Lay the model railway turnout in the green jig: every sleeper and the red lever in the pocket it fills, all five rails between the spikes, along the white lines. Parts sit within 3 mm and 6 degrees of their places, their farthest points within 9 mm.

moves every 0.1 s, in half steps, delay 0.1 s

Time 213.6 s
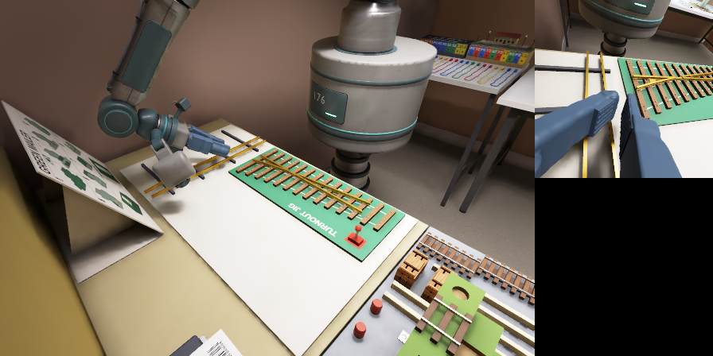C537 R473597409576554536542500409009e481492419

R462500515502466501500
R465504512500470500500
R474506511500476500500
R483508507500482500500
R492504506500490500500
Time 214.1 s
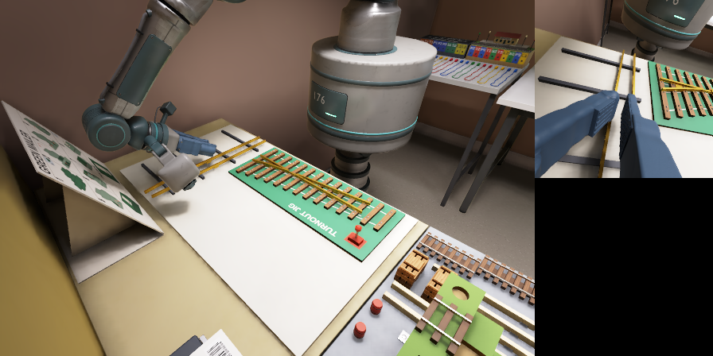C537 R464598412564554555565500424009e483500415

hold
hold
hold
R502504501503500503500
R499512502
R501520503503500503500
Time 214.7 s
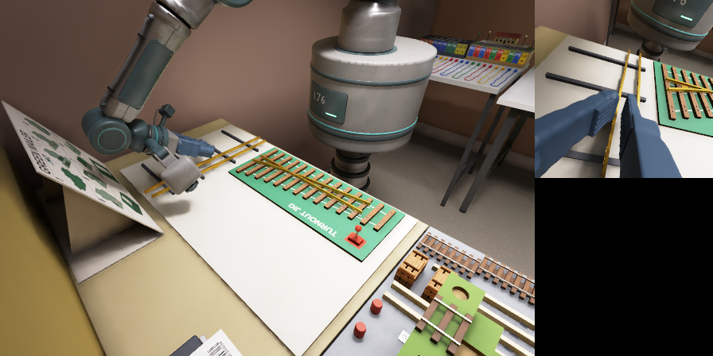C537 R463600412562554557567501426009e483502414

R501522503
R501520503
R499512504
R499508504
R501506503
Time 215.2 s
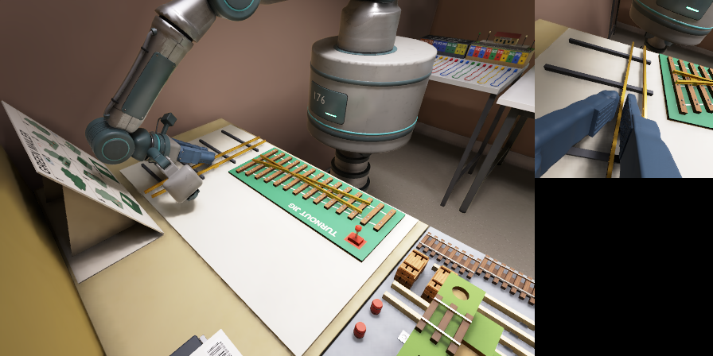C537 R462605413562554558567502426009e483507414

hold
hold
R502498501500500500491
hold
hold
hold
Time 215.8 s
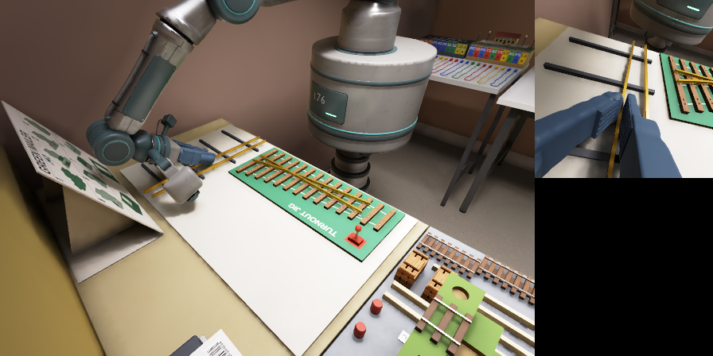C537 R462605413562553558567502426004e483509414

hold
hold
R502478501
R504458499
R515454492497508501500
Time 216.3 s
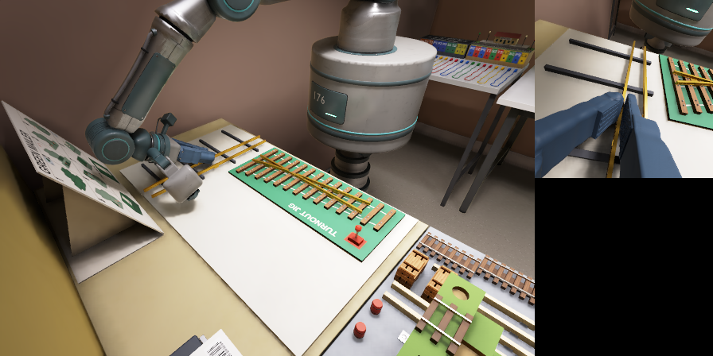C537 R462603413562553558567502426004e483508414

R530464484500518500500
R546476475500530500500
R556486467500536500500
R559492464498540499500
R559496464499540497500
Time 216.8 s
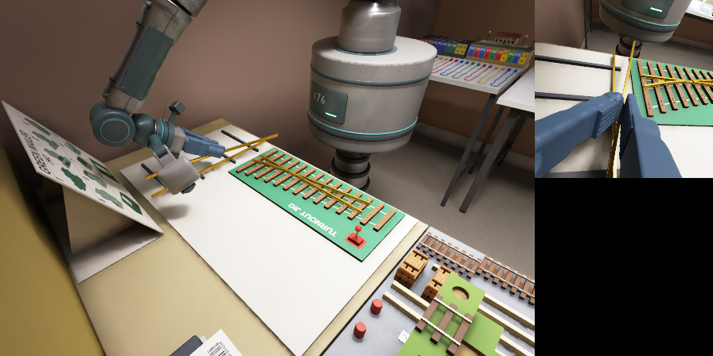C537 R472597407572554543550503413004e483496415

R561498465499540497500
R562498463498540499500
R562496463498540499500
R560496462498540499500
R560498462498540499500
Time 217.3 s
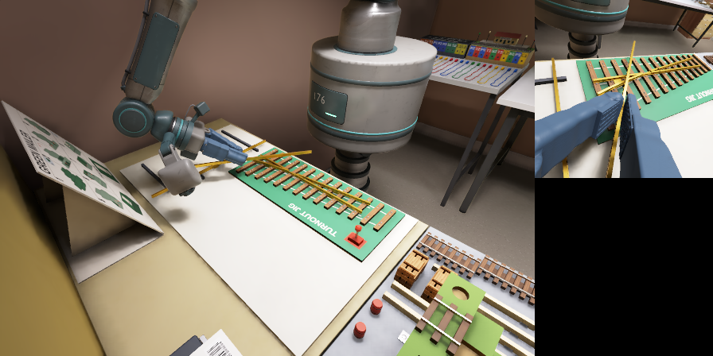C537 R488597397583554514516501401004e483487417

R560498462500540500500
R559498464500540500500
R561498465498540499500
R562498463497540501500
R560496462498538499500
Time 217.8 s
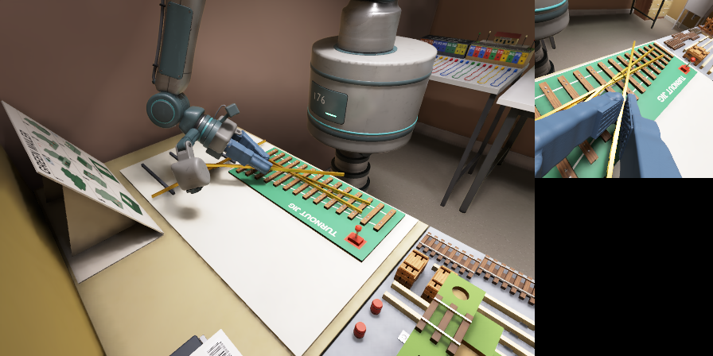C537 R504597388583554484481501402004e485477419

R560496462498538499500
R560498462498538499500
R557500466500536500500
R549500469500532500500
R539502477498526499500
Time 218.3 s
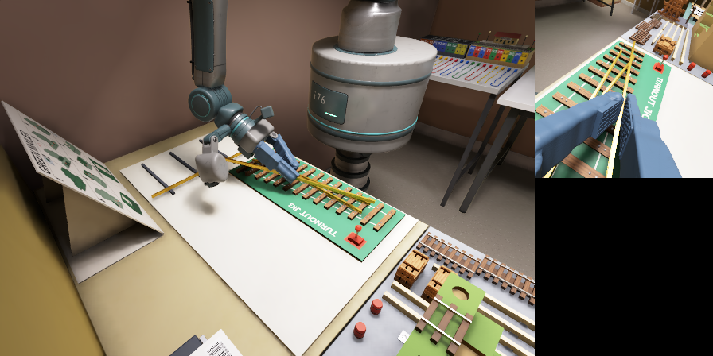C537 R519597378573554458450501414004e489470418

R530502484498518499500
R514502494500510500500
hold
hold
R502496501
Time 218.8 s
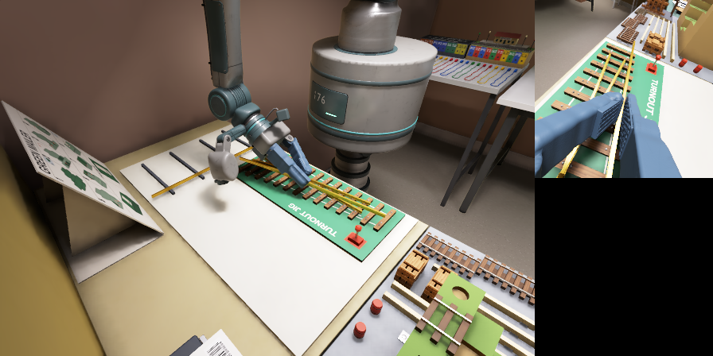C537 R524598376568554450440500420004e490469416

R502498501
R502508501505498497500
R502516501508498494500
R502518501508498496500
R502514501503500499500
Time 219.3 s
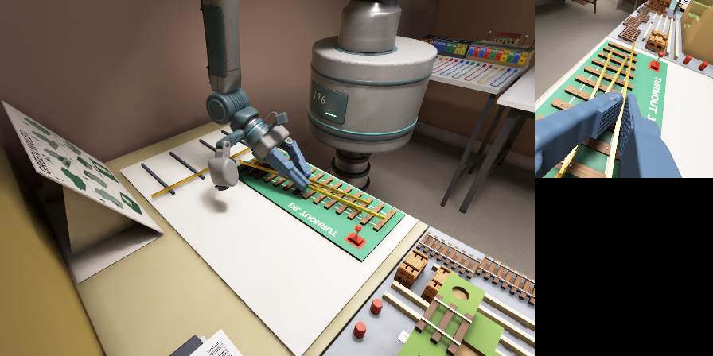C537 R524600375569554452441505419004e490471415

R501508503
R501504503
hold
R502500501
hold
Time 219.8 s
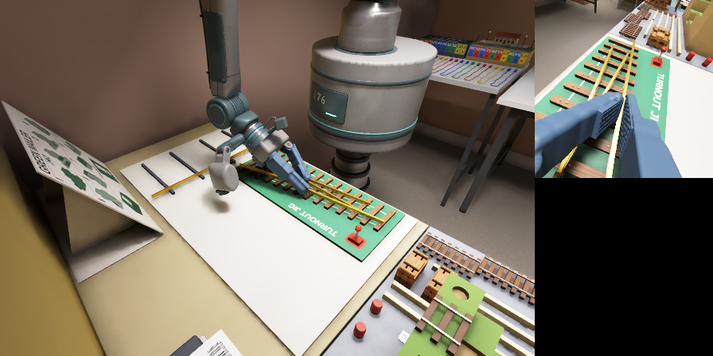C537 R524602376569554453441505420004e489473414

hold
hold
hold
R499496502
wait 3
R501500503
hold
